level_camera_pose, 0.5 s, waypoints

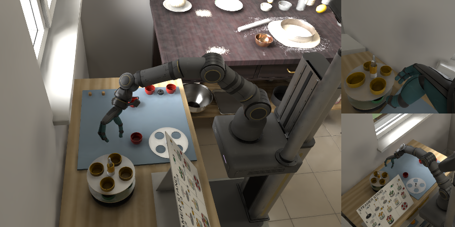R -147 922 748, 22 86 -47, -90 -1 -44, 41, tips 12 12 104, 18 66 105, 4 67 106. Base. Camera 1095, 5 72 69, 100 -8 0
R463730437522586453410499456041t500500500i500500500m500500500 B500500500

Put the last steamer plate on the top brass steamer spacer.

R504748465554580475457501410042
